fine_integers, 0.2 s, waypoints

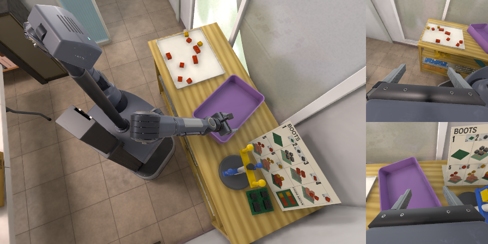R 286 -518 239, 65 -40 -64, -52 -85 0, 82. L 217 423 317, 71 -34 -62, -43 -90 0, 110. Base. Camera -153 -482 1156, 31 18 -94, 56 -83 2
28626,-51796,23902,25566,-7210,11929,8219,21711,42341,31723,25987,-5800,12663,11000,0,0,0

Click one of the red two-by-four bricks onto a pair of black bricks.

35817,-48757,23439,25744,-7207,11684,8219,21708,42349,31716,25996,-5808,12666,11000,-4,-2,-2
